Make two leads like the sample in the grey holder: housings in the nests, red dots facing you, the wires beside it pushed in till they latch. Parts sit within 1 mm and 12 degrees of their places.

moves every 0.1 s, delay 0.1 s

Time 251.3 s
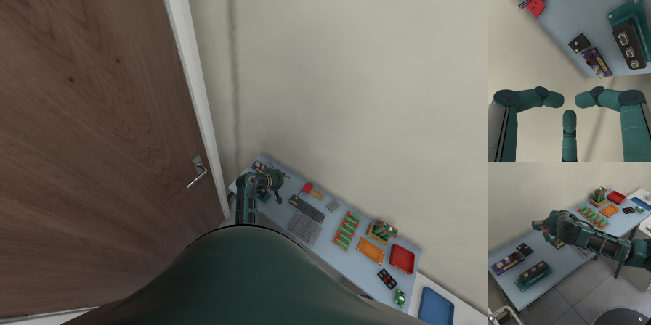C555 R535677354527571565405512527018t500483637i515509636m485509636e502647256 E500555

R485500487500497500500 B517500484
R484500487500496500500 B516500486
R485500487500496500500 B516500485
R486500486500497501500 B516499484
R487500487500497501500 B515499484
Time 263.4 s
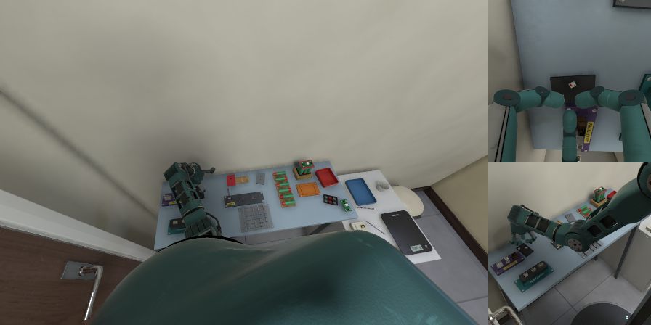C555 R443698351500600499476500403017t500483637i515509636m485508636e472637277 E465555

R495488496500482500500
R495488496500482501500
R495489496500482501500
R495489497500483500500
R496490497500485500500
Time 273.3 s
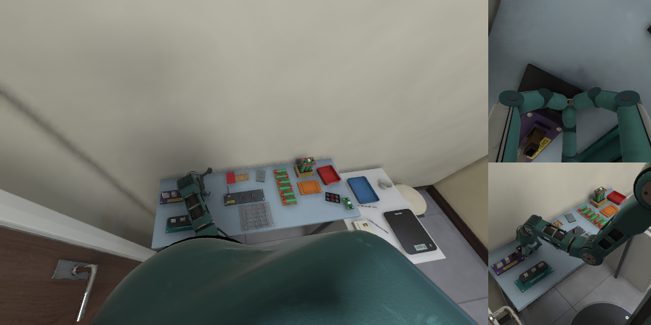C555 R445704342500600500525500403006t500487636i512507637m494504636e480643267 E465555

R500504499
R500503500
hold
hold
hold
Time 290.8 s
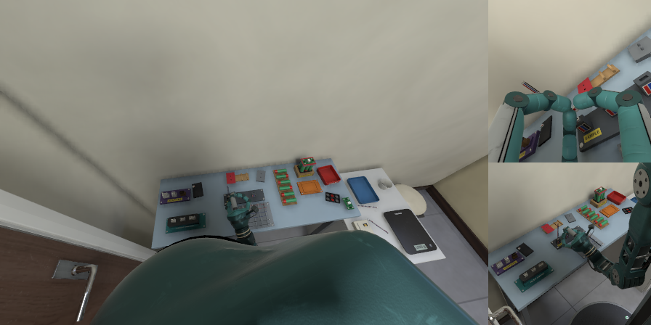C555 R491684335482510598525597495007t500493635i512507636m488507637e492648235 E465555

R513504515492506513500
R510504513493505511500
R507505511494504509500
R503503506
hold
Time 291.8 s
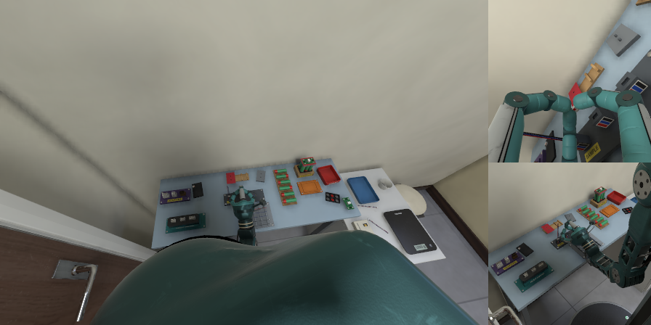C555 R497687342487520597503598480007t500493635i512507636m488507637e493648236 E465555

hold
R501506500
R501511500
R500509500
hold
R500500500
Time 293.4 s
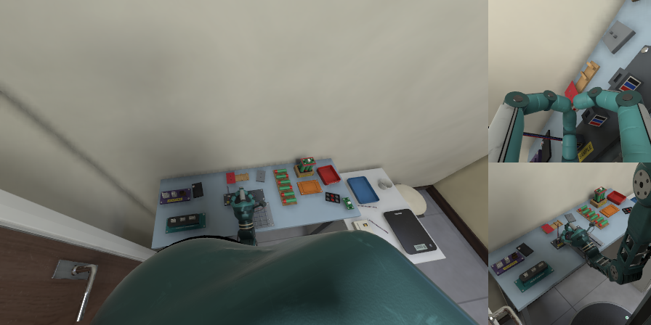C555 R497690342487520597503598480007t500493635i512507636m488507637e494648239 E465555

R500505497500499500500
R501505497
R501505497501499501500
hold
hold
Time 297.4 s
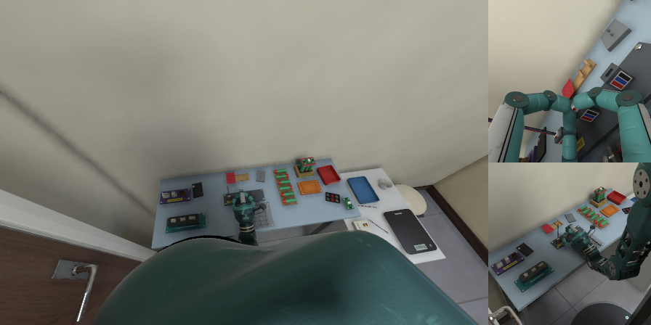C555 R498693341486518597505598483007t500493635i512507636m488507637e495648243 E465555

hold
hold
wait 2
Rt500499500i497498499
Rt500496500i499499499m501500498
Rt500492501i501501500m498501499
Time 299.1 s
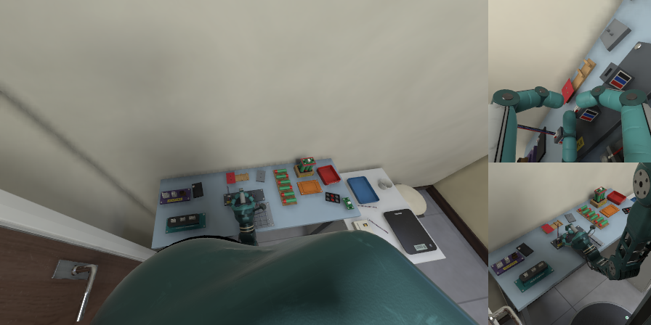C555 R498693341486518597505598483019t500483636i516509636m484509637e495648243 E465555

Ri500500501
R500497496500500498500m501500500
R499492487501499497500
R495487483503497494500
R490485485506496489500i499500499
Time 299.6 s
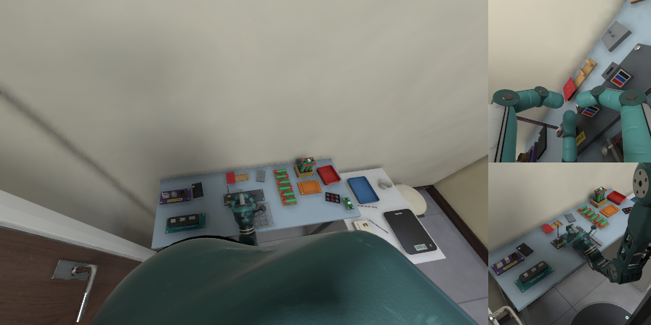C555 R497690336485517597510598485019t500483636i516509637m485509637e493648236 E465555

R486485489508494486500
R484486491509494485500
R484486493510494484500
R483488493510493484500
R484488493510493485500
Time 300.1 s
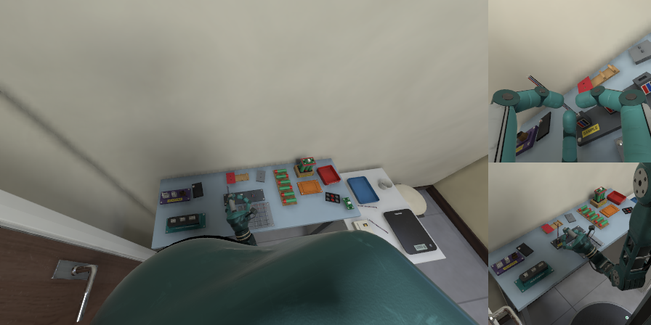C555 R489683331479507597536593501019t500483636i515509636m485509637e491648233 E465555

R484489493510493486500
R485490494510493486500
R485491495511493486500
R485492496511493486500
R485493496511493486500
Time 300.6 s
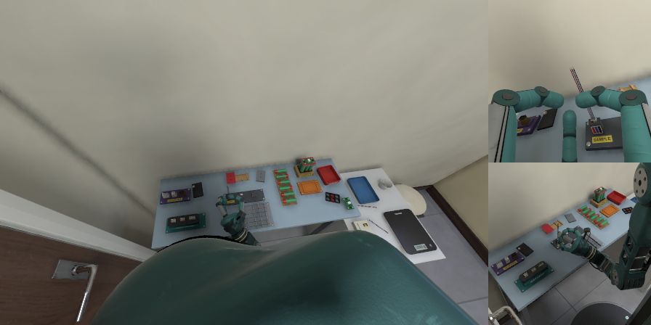C555 R480677328467496594558578524019t500483636i515509636m485509637e491648234 E465555

R486493496511492486500
R486493497511492486500
R487494498511493487500
R487495498511493487500
R487496498511492487500
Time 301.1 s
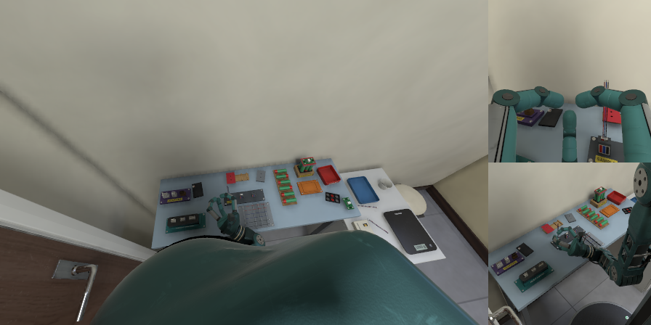C555 R472674326453487587570554546019t500483636i515509636m485509637e493648237 E465555

R488497499511492487500
R488497499511492487500
R488497499511492487500
R489498499511492487500
R489498499512492487500
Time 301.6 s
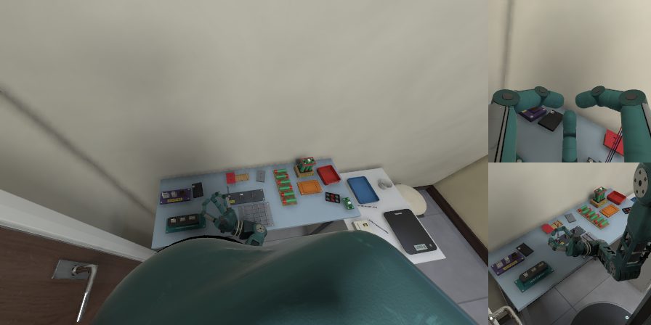C555 R464672325435483574571521567019t500483636i515509636m485509637e495648242 E465555

R489498500512492487500
R489499500511492487500
R489499500511492487500
R489499499511491488500
R489499499512491488500
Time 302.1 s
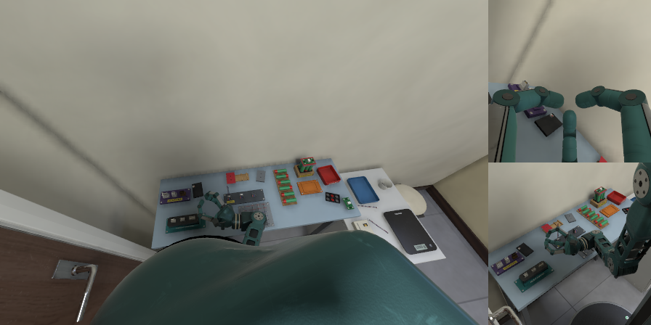C555 R458671324422485561563491577019t500483636i515509636m485509637e496648246 E465555

R489499500512491488500
R489499500511491488500
R489500500511491488500
R489500500512491487500
R489499500512491488500
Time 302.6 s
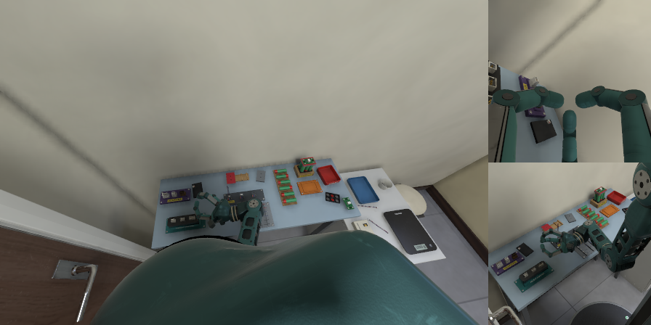C555 R452671323410493543541458581019t500483636i515509636m485509637e497647252 E465555

R489500501511492488500
R489500502511492488500
R490500502512491488500
R490500502512491489500
R491501503512491489500
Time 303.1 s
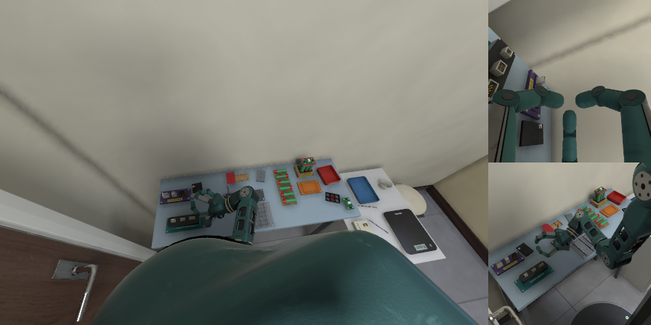C555 R446671324404505529519436575019t500483636i515509636m485509637e496647255 E465555

R491501504512491488500
R491502504512490488500
R491502505512490489500
R492503506511490489500
R493503506511490489500
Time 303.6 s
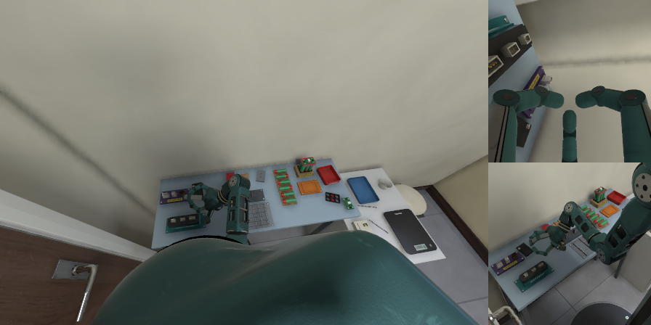C555 R441673326403522513489419557019t500483636i515509636m485509637e494645263 E465555

R494504507511489489500
R494504508511489489500
R495505508510489489500
R496505508510489489500
R496505508510488489500
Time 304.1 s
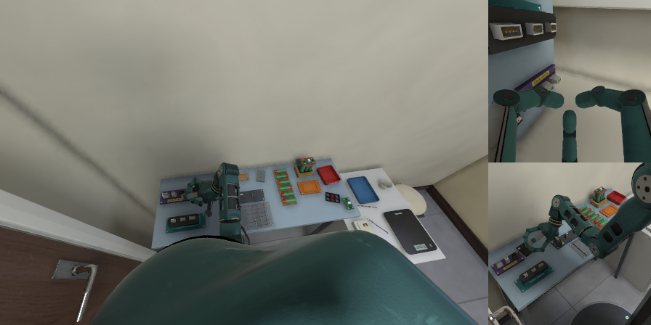C555 R438676329409540499462414535019t500483636i515509636m485509637e491642271 E465555

R496505509509488488500
R497505509509488488500
R497504509509488489500
R498504509508488489500
R498504509508488488500
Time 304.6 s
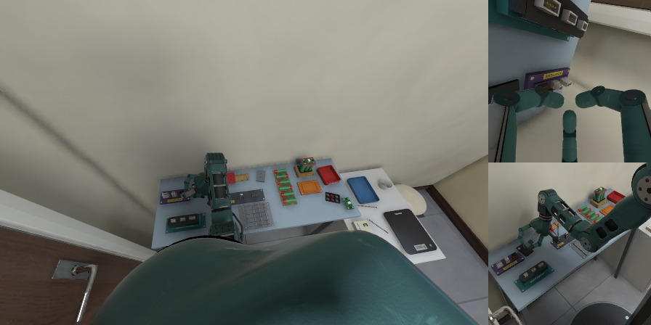C555 R437679334421560487439421509019t500483636i515509636m485509637e486638279 E465555

R498504509508487488500
R498504509508487488500
R499504509508487489500
R499503509509488489500
R499503509509488488500
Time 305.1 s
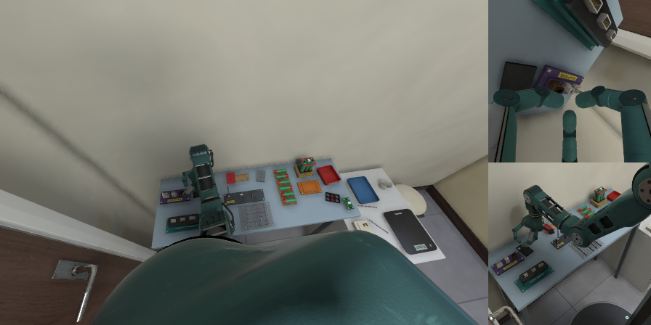C555 R437682339440578481425437481019t500483636i515509636m485509637e479634284 E465555

R499503509509487488500
R499503509508487489500
R498503509508488489500
R499503509509488489500
R499502509509488489500
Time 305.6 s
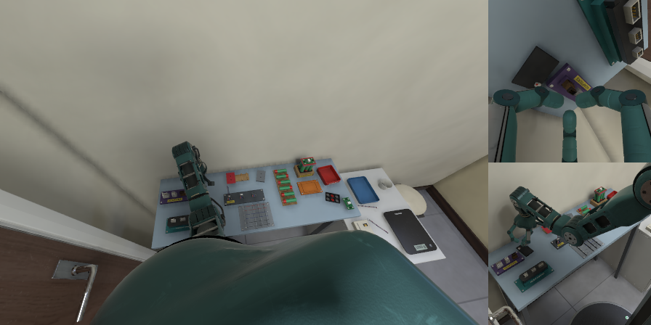C555 R437684344462591483421459454019t500483636i515509636m485509637e472631286 E465555

R499502508509487488500
R499503508509487488500
R499503509508488489500
R500502509508488489500
R500502508508489490500
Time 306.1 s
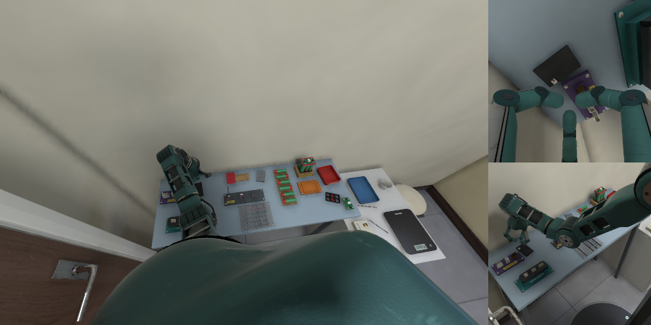C555 R437686349486599491429484431019t500483636i515509636m485509637e467630285 E465555

R499503506507490491500
R499502505505492492500
R499501504504494494500
R500501503503496496500
hold
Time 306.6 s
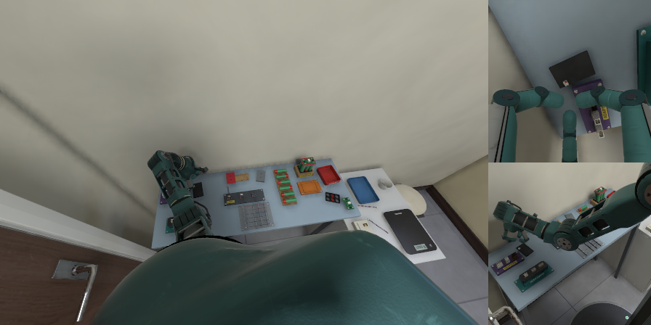C555 R437687352500600499438499422019t500483636i515509636m485509637e464630284 E465555

hold
hold
R500510500
R499520501
R499526501
R499527501
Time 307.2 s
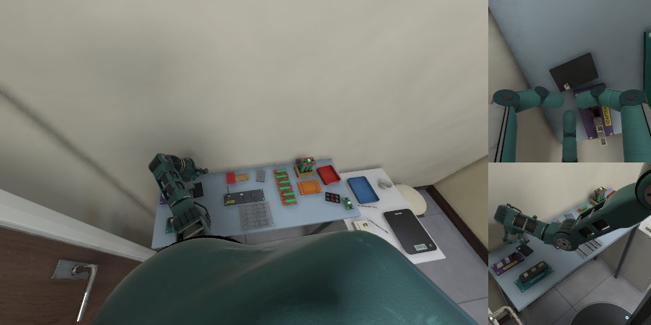C555 R437691352500600500438500421019t500483636i515509636m485509637e464629284 E465555

R499525499
R499521498
R500516498
R500511498
R500505499
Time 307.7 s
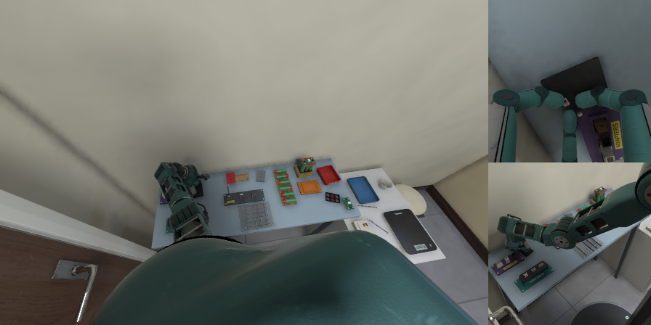C555 R437704351500600500438500421019t500483636i515509636m485509636e462628286 E465555

hold
hold
R501502499
R501503500
Rm499501502
R500502499
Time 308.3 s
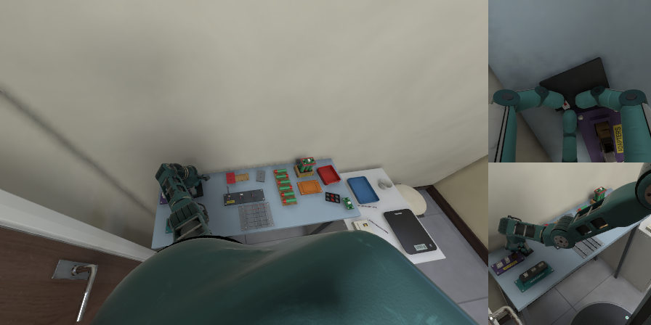C555 R437705352500600500438500421018t500483636i515509636m486508635e462627286 E465555

hold
R500501499500500500500
Rt500502500i498499500m502499501
Rt500505500i496498500m504498500
hold
Rt500504500i496498500m504497500
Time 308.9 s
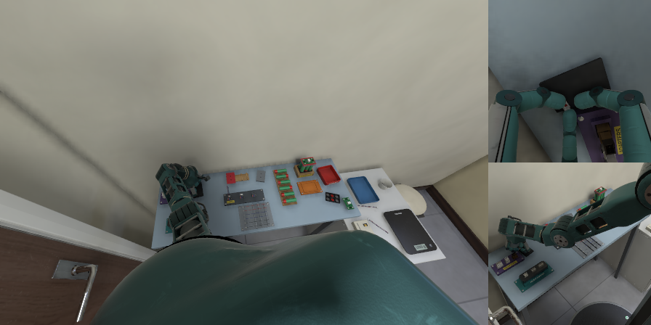C555 R437705352500600500438500421012t500486636i512507636m487507637e462627286 E465555

Rt500499500i496498500m501500500
Ri496498501
Ri496498500
Ri496498500
Ri498499500
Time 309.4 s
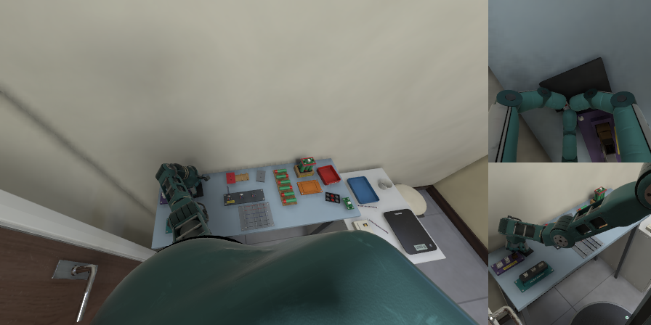C555 R437705352500600500438500421008t500485636i507504636m488507637e462627286 E465555

Rt500502499i498499498m503498498
hold
hold
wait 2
R500497499
R500493498
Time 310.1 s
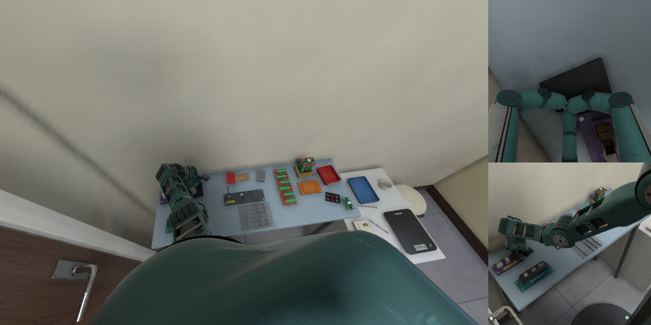C555 R437705352500600500438500421006t500486636i505503634m488507636e462627286 E465555

R500490499
R500489500
R501490499500497500500
R503492498500493500500
R506496496500488500500
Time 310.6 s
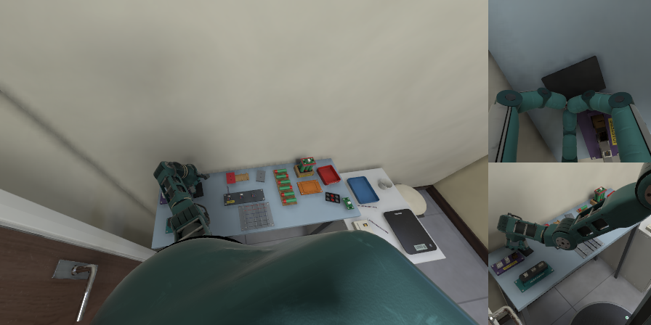C555 R437700351500600500441500419006t500486636i505503634m488507636e464630283 E465555

R507499493500483500500
R508500492500481500500
R508500493500481500500
R508500494500481500500
R507500493500481500500
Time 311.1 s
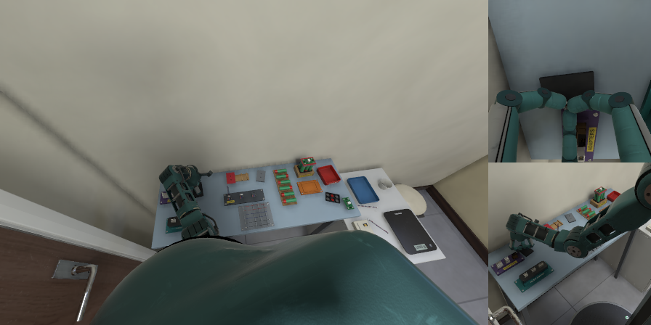C555 R441699348500600500469500405006t500486636i505503634m488507636e472638275 E465555

R507500493500481500500
R507500493500481501500
R507500493500481501500
R508500494500482500500
R507500494500482500500
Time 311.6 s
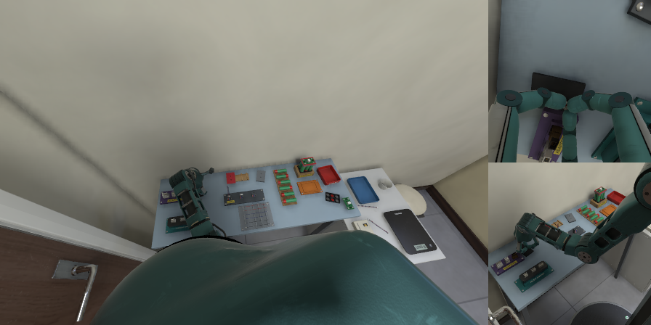C555 R445699344500600500505500400006t500486636i505503634m488507636e479642268 E465555

R506502494500484500500
R504506497500490500500
R502510498
R500510500
R500509500
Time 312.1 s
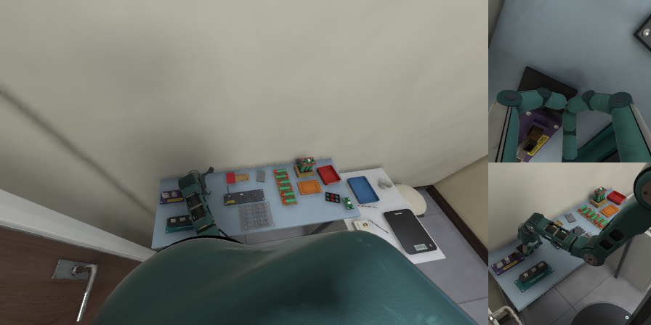C555 R447702342500600500524500403006t500486636i505503634m488507636e481643266 E465555

R500507501
R500505500
R500502500
hold
hold
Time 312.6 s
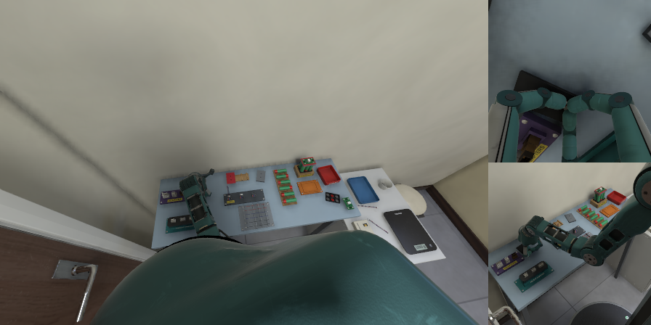C555 R447705342500600500523500403006t500486636i505503634m488507636e481643266 E465555

Rm502499499
Rt500499500m501500500
Ri501501500m499501500
Rt500498500i502501500m498501500
Rt500497500i503502500m497502500
Ri508505501
